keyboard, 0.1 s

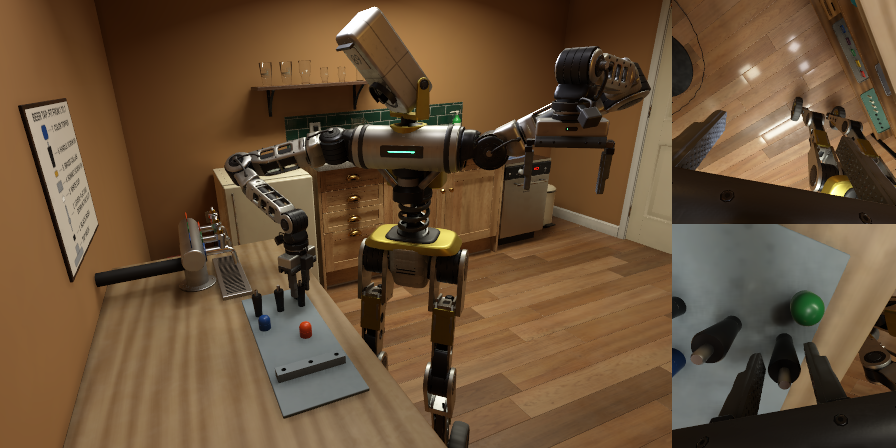R -132 581 1070, 0 100 0, 58 0 81, 40. L 416 218 765, 0 100 0, -91 0 41, 110. Base. Camera 641, -2 34 94, 100 5 0

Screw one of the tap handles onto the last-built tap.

R> x40
